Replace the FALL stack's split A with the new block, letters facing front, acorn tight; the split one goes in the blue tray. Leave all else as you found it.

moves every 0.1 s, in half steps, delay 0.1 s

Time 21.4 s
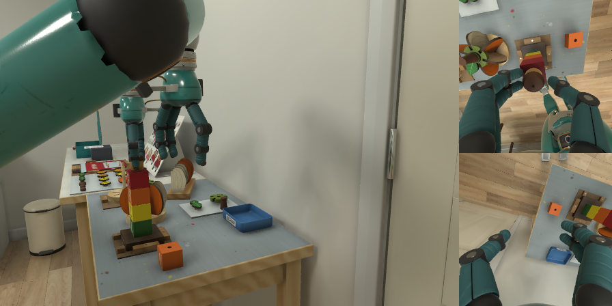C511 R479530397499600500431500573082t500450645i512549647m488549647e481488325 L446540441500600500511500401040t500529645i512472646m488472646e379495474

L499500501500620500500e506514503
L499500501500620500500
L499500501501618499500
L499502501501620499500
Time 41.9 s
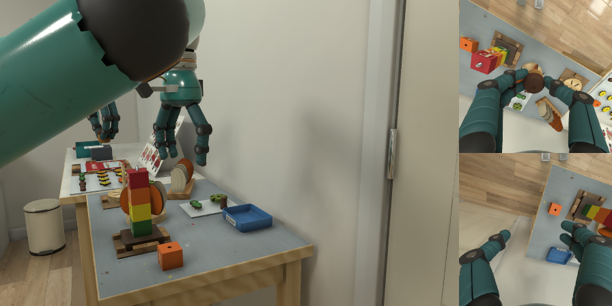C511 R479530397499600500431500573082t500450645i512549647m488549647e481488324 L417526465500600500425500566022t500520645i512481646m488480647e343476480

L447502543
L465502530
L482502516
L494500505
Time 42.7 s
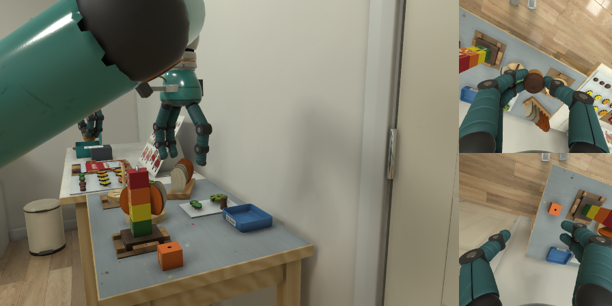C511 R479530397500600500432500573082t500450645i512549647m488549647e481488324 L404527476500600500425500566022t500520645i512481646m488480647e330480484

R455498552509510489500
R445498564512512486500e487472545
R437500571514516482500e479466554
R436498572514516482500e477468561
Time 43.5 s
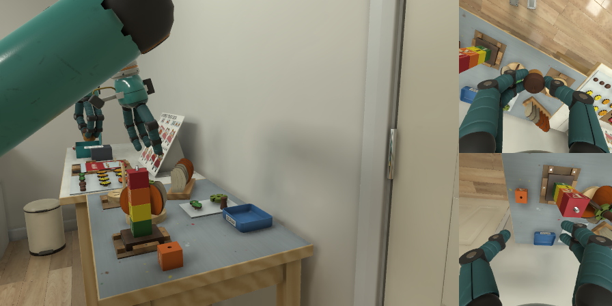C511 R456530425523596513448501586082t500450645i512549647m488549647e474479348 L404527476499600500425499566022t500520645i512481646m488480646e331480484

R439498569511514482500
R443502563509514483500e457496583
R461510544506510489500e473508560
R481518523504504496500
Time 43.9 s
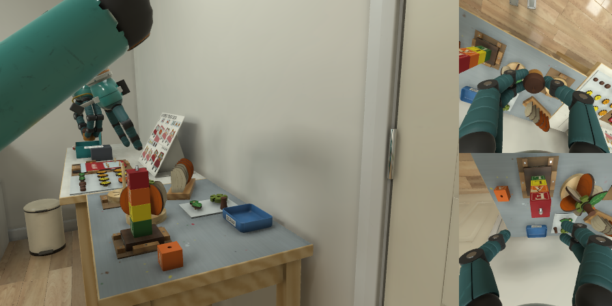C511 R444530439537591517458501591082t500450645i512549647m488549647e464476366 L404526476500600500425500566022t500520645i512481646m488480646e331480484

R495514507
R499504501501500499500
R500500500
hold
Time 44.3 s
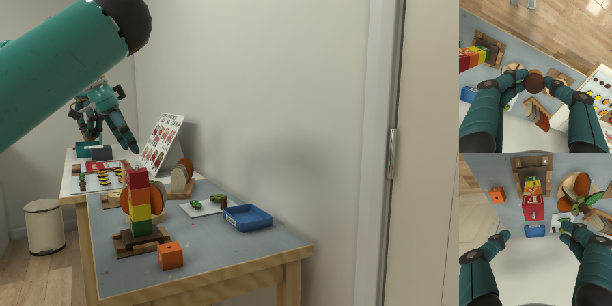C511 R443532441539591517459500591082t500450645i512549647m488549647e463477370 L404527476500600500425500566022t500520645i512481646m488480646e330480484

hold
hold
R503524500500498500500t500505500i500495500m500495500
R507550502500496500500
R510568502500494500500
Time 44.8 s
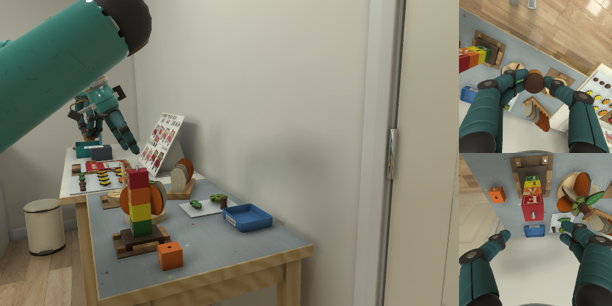C511 R443535441538591518458500591078t500452645i512547647m488547647e464480370 L404527476500600500425500566022t500520645i512481646m488480646e330480484

R508572500500494500500t500502500i500495500m500495500
R504562502t500502500i500495500m500495500e511522509
R501546501t500502500i500495500m500495500
R500524500t500505500i500495500m500495500
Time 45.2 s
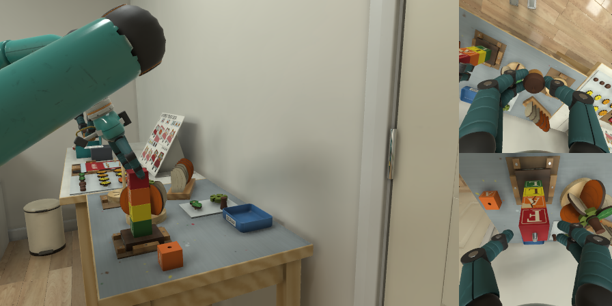C511 R444548441538591519455500589070t500455645i512542647m488542647e467484372 L404527476500600500425500566022t500520645i512481646m488480646e330480484

Rt500505500i500495500m500495500
Rt500505500i500495500m500495500
Rt500505500i500495500m500495500
Rt500505500i500495500m500495500
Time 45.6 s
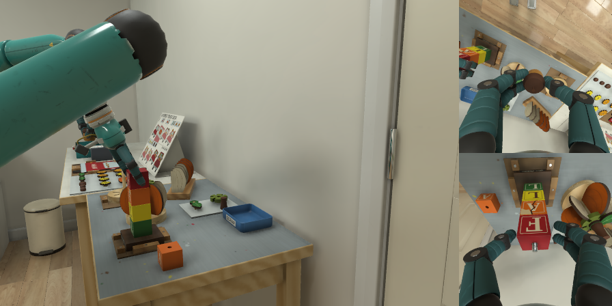C511 R444551441538591519455500589060t500460645i512536647m488536647e467485372 L404527476500600500425500566022t500520645i512481646m488480646e330480484

Rt500505500i500495500m500495500
Rt500505501i500495500m500495500
Rt500505501i500495500m500495500
Rt500505500i500495500m500495500
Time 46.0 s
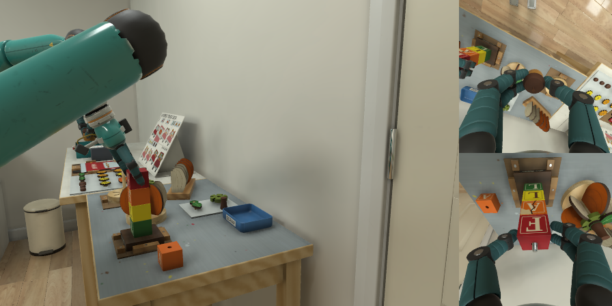C511 R444551441538591519455500589048t500466645i512531647m488531647e467485372 L404527476500600500425500566022t500520645i512481646m488480646e330480484

Rt500506500i500495500m500495500
Rt500501500i500494500m500494500
Rt500504499i500497499m500498499
Rt500509497i500495498m500495498
Rt500514496i500492497m500492497
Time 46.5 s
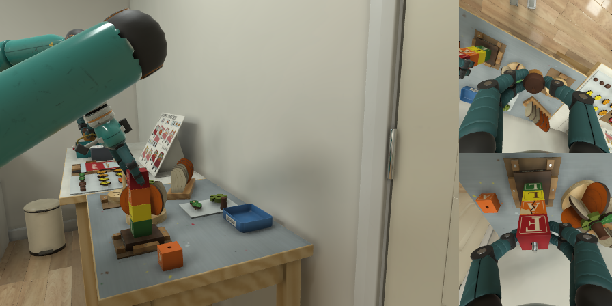C511 R444551441538591519455500589041t500468646i512526647m488526647e467485372 L404527476500600500425500566022t500520645i512481646m488480646e330480484

R500498500i500491498m500491498
R500484500i500490498m500490498
R500464500
R499446499
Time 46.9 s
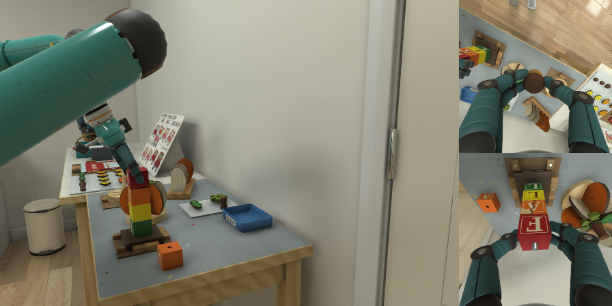C511 R444550441538591519455500589039t500470645i512527647m488527646e467485372 L404527476500600500425500566022t500520645i512481646m488480646e330480484

R499436499
R500434500e486472488
R500436500e485472489
R500450500e488480492
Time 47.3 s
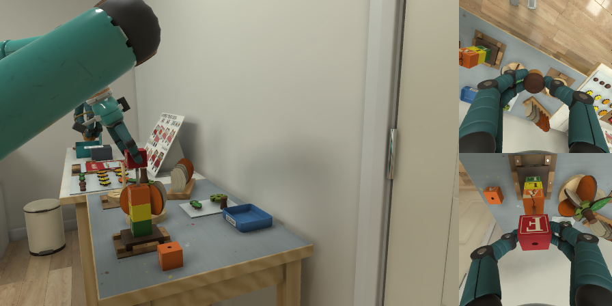C511 R444537441538591519455500589039t500470645i512527647m488526647e465480370 L404527476500600500425500566022t500520645i512481646m488480646e330480484

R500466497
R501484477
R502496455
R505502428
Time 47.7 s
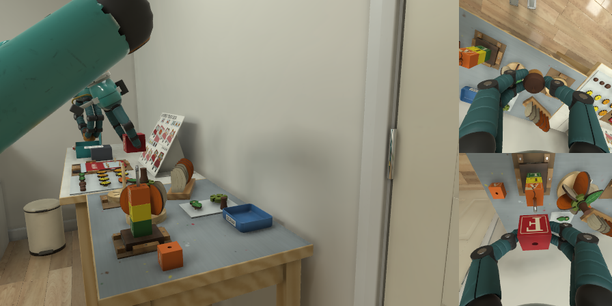C511 R444529439538591519455500589039t500470645i512527647m488526647e464477367 L404527476500600500425500566022t500520645i512481646m488480646e330480484

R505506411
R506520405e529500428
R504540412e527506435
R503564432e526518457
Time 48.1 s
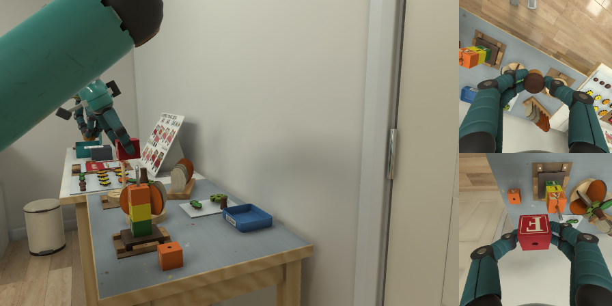C511 R445532419538590520455500589039t500470645i512526647m488526647e472477350 L404527476500600500425500566022t500520645i512481646m488480646e330480484

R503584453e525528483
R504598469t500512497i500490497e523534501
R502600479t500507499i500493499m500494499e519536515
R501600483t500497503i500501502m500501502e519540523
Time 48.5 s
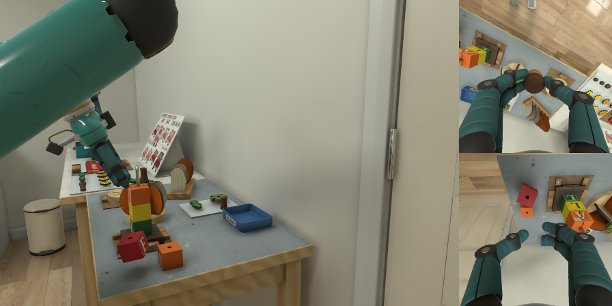C511 R446548410538590519455500589020t500481642i512518645m488518645e476482348 L404527476500600500425500566022t500520645i512481646m488480646e330480484

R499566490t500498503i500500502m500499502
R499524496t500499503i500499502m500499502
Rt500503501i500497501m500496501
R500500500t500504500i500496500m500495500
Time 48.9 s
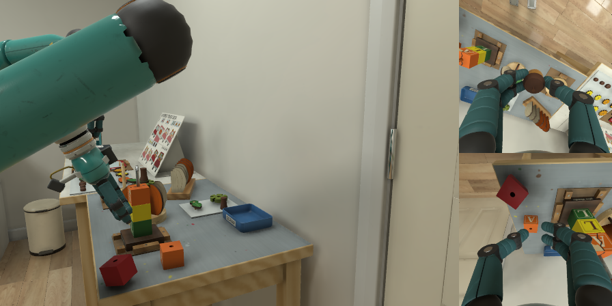C511 R446562408538591519455500589018t500481645i512516647m488516647e478487351 L404527476500600500425500566022t500520645i512481646m488480646e330480484

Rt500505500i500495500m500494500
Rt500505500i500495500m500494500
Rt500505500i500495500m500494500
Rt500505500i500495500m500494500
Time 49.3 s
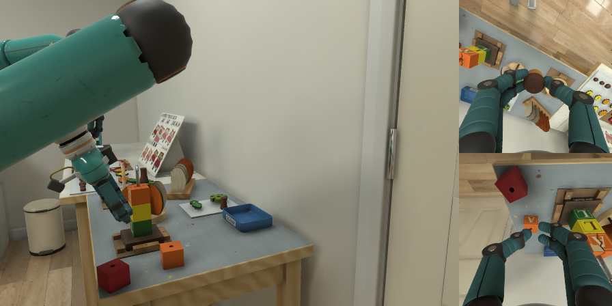C511 R446562408538591519455500589007t500487646i512511647m488510647e478487351 L404527476500600500425500566022t500520645i512481646m488480646e330480484

Rt500505500i500495500m500495500
R500488500t500491500i500509500m500511500
R500466500t500482500i500519500m500521500
R499448499t500474500i500527500m500523500
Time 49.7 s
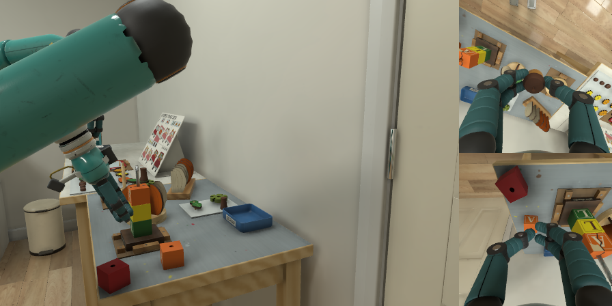C511 R446561408538591519455500589001t500490646i512508647m488507647e478487351 L404527476500600500425500566022t500520645i512481646m488480646e330480484

R499438499t500473500i500529500m500528500
R500434500t500476500i500525500m500526500
R500434500m500519499
R500438508e484474488
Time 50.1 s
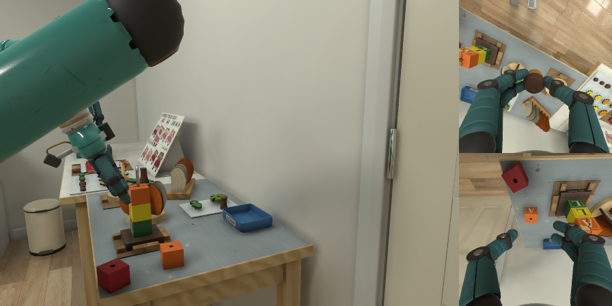C511 R446549407538591519455500589064t500458646i512540647m488538648e477482346 L404527476500600500425500566022t500520645i512481646m488480646e330480484

R499442523e481474503
R498454537
R496472549
R495486556
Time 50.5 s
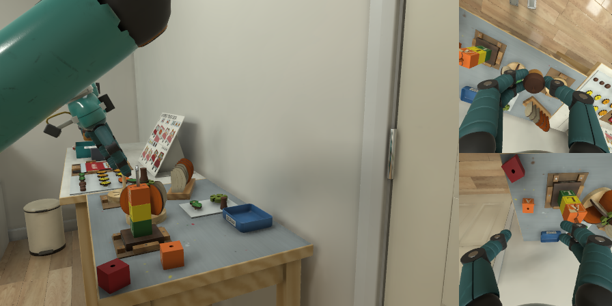C511 R446536412538591519455500589080t500451646i512548647m488548646e473478346 L404526476500600500425500566022t500520645i512481646m488480646e330480484

R493498558
R493506555
R490508555
R490506555
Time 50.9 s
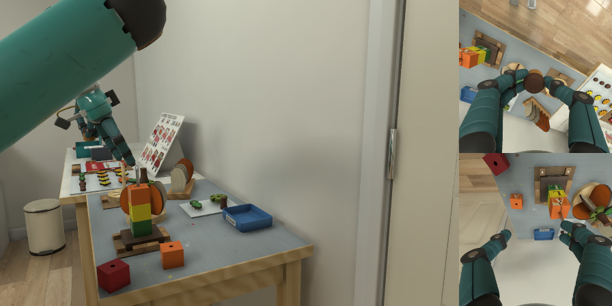C511 R444535426538591519455500589080t500451646i512548647m488548646e469478359 L404527476500600500425499566022t500520645i512481646m488480646e330480484

R492506556e478500544
R493506552
R492506545
R496506531
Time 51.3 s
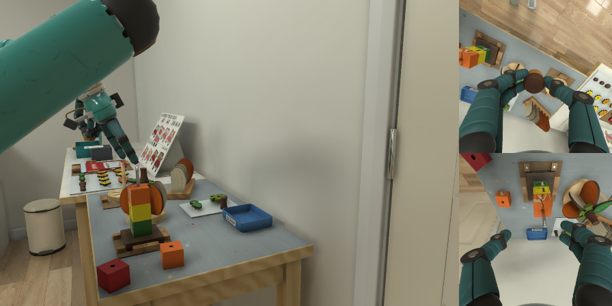C511 R443536436538591519455500590080t500451646i512548647m488548646e466478367 L404527476500600500425500566022t500520645i512481646m488480646e330480484

R499502514
hold
hold
hold
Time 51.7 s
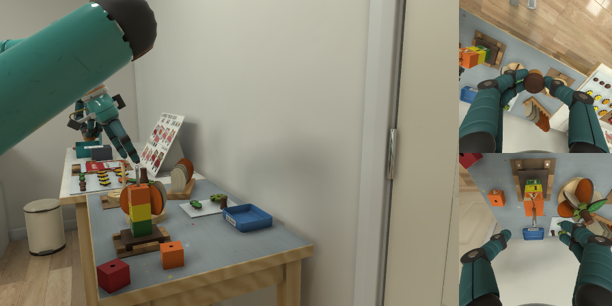C511 R442537440538591519455500589080t500451646i512548647m488548646e464479370 L404527476500600500425500566022t500520645i512481646m488480646e330480484

hold
R501518501t500506499i500496499m500495500
R504540502
R508562503t500505500i500495500m500495500
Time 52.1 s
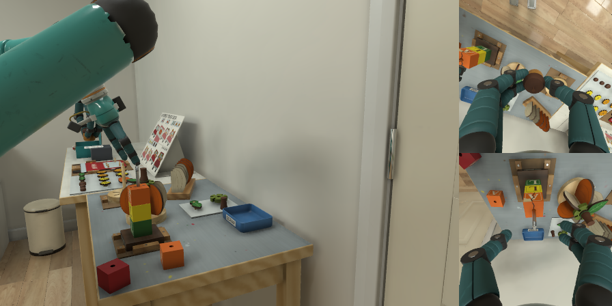C511 R442541440538591519455500589073t500455645i512545646m488545646e465481371 L404527476500600500425500566022t500520645i512481646m488480646e330480484

R510572505t500504500i500495500m500495500e511528515
R507572505t500504500i500495500m500495500e508526515
R504564502t500504500i500495500m500495500
R503550500500502500500t500505500i500495500m500495500
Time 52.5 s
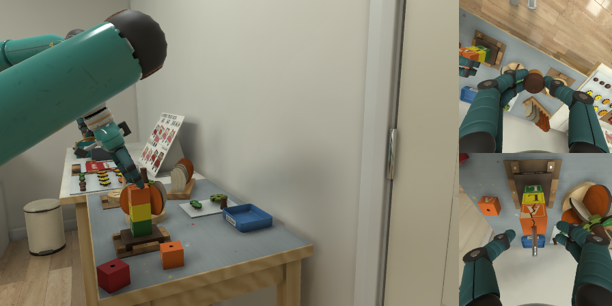C511 R444554441538591519455500589065t500459645i512541646m488540646e467485373 L404527476500600500425500566022t500520645i512481646m488480646e330480484

R501536499t500505500i500495500m500495500
R500520500500500500500t500505500i500495500m500495500
Rt500505500i500495500m500495500
Rt500505500i500495500m500495500
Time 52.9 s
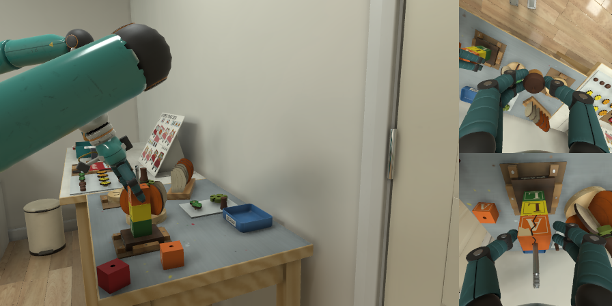C511 R444561441538591518456500590052t500465645i512534646m488534646e468489375 L404527476500600500425500566022t500520645i512481646m488480646e330480484

Rt500505500i500495500m500495500
Rt500505500i500495500m500495500
Rt500505500i500495500m500495500
Rt500500501i500495500m500495500
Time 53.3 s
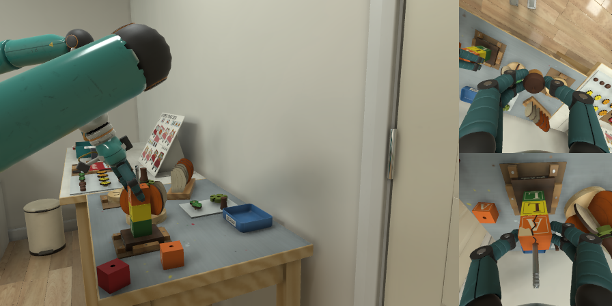C511 R444561441538591518456500590043t500470645i512530646m488529647e468489375 L404527476500600500425500566022t500520645i512481646m488480646e330480484

Rt500501500i500499500m500499500
Rt500505498i500497499m500497499
Rt500511497i500495499m500494499
R500496500t500514496i500492498m500491498
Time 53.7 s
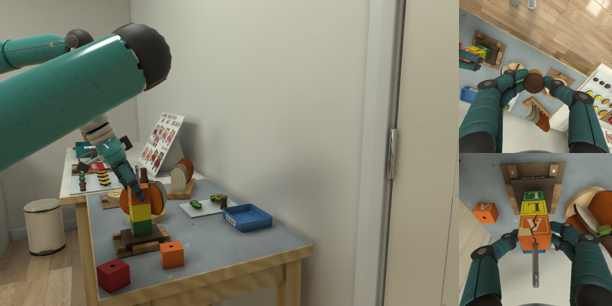C511 R444561441538591518456500590041t500471645i512528646m488528647e468489375 L404527476500600500425500566022t500520645i512481646m488480646e330480484

R500474500t500512497i500491498
R500448500t500512497i500490498m500490498
R500426500
R499412499i500491498e485460481
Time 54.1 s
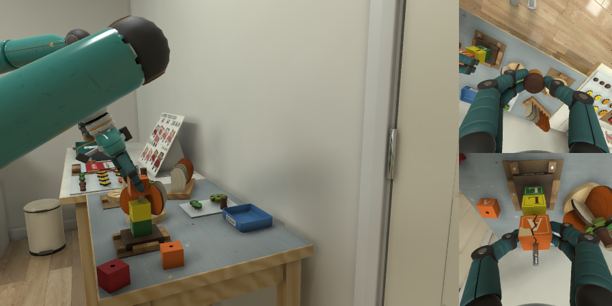C511 R444553441538591519456500590039t500471645i512528646m488528647e468487374 L404527476500600500425500566022t500520645i512481646m488480646e330480484

R499408499e482458481
R500410500e482464484
R500430500e486474488
R503448500
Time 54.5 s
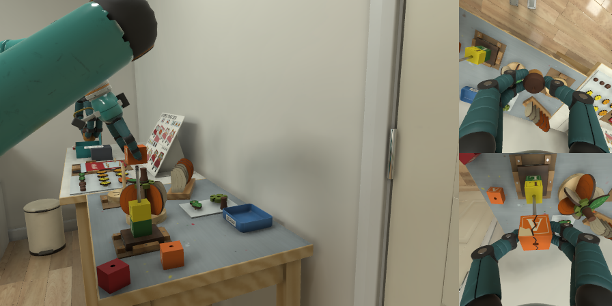C511 R444533441538591519456500590039t500471645i512528646m488528647e464478369 L404527476500600500425500566022t500520645i512481646m488480646e330480484

R521472508
R544492519
R570504529
R586506535500502500500
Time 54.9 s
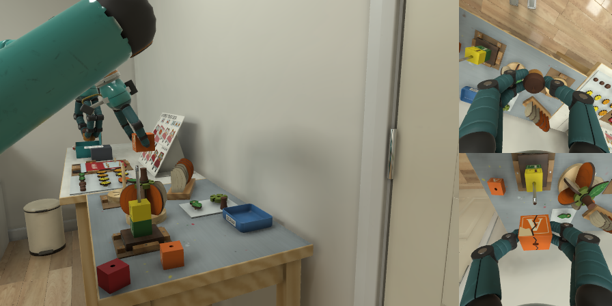C511 R451529444538591519456500590039t500471645i512528646m488528647e465478368 L404527476500600500425500566022t500520645i512481646m488480646e330480484

R593510537e514524506
R595516538e511524509
R592528538e512530513 Lt500487495m500515494
R589538538e512534519
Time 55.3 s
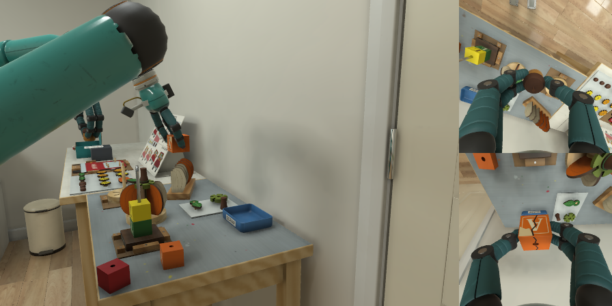C511 R473533453537591518457500590039t500471645i512528646m488528647e469485370 L404527476500600500425500566022t500520645i512481646m488480646e330480484

R585548536500502497500
R579556533
R576562533
R578560532
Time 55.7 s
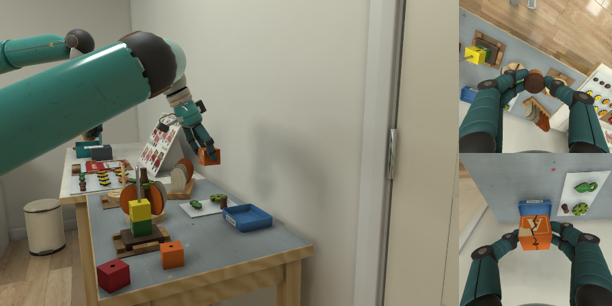C511 R489543460538591517458501591039t500471645i512528646m488528647e470492375 L404527476500600500425500566022t500520645i512481646m488480646e330480484

R578562532
R572564532
R554572524e494546529
R533578516
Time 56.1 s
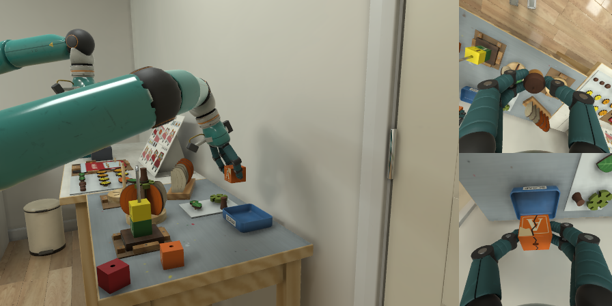C511 R505557466538591517458500591039t500471645i512528646m488528647e470504382 L404527476500600500425499566022t500520645i512481646m488480646e330480484

R515566508
R504548502
R497524500
R499508499
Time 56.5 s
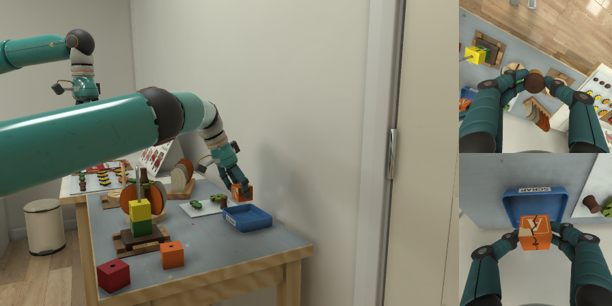C511 R508570467538591518458500591039t500471645i512528646m488528647e471511384 L404527476500600500425500566022t500520645i512481646m488480646e330480484

R500500500
hold
hold
R500522503501500499500
R501544504503500497500
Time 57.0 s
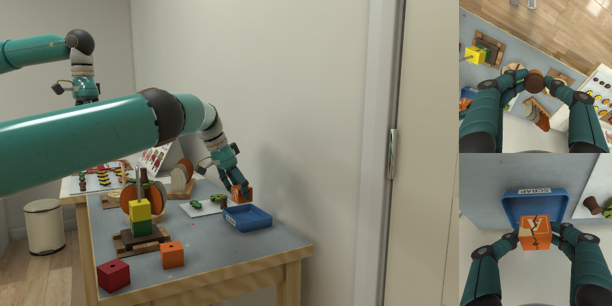C511 R508572468539590518458500591039t500471645i512528646m488528647e471513384 L404527476500600500425500566022t500520645i512481646m488480646e330480484

R500560503
R500558503
R500548500
R501530499
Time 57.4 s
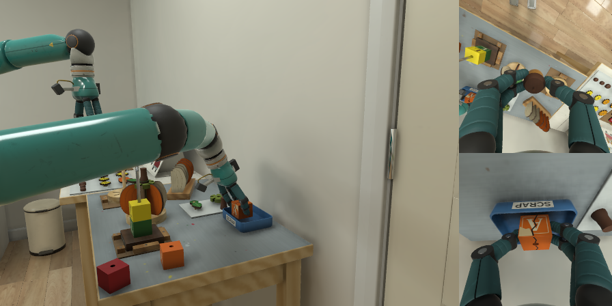C511 R508583468539590519458500591039t500471645i512528646m488528647e472518385 L404527476500600500425500566022t500520645i512481646m488480646e330480484

R500514500
hold
hold
hold
R500502500t500506499i500495499m500495499e499496499
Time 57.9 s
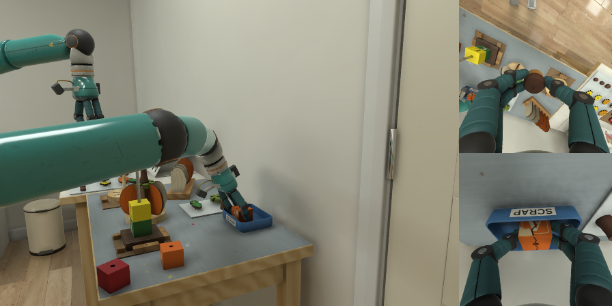C511 R508586468540590519458500591039t500471645i512528646m488528647e472520385 L404527476500600500425500566022t500520645i512481646m488480646e330480484

R500504500t500499500i500499500m500499500e497494503
Rt500499500i500502500m500502500
Rt500498500i500503500m500503500
Rt500497500i500504500m500504500
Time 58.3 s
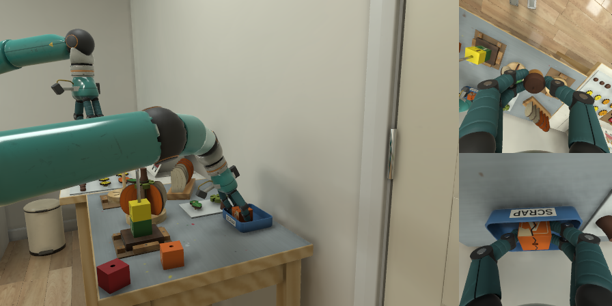C511 R508586468540590519458500591043t500469645i512529647m488529647e471519385 L404527476500600500425500566022t500520645i512481646m488480646e330480484

R500496500t500492500i500508500m500508500
R500476500t500486500i500514500m500514500
R500450500
R500430500
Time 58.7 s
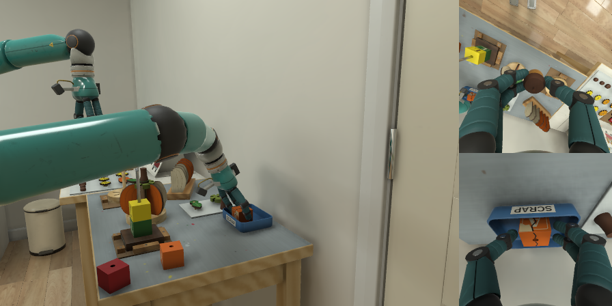C511 R508583468540590519458500591063t500459646i512539647m488539647e471519385 L404527476500600500425500566022t500520645i512481646m488480646e330480484

R499424496
R487434482
R473454465
R461480446e528458445
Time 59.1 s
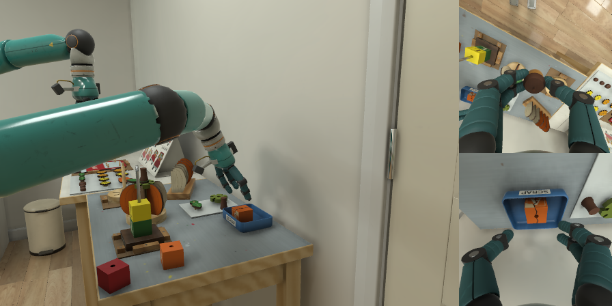C511 R506568466540590519458499591072t500455645i512544647m488544647e472511382 L404527476500600500425500566022t500520645i512481646m488480646e330480484

R449496433e530460435
R443504422e530470432
R441506421e524474437
R438504421
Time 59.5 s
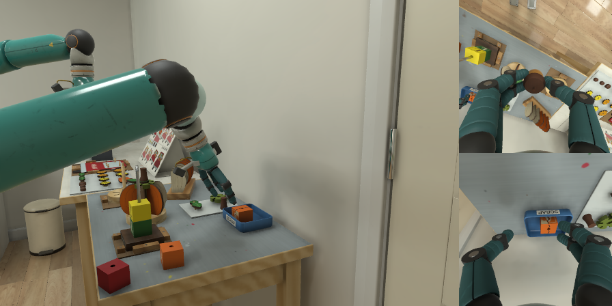C511 R495567451540590519458500591072t500455645i512544647m488544647e479503368 L404527476500600500425500566022t500520645i512481646m488480646e330480484

R438506421498500504500
R441506424
R440504422e508482452 Lt500486495m500514495
R440504422
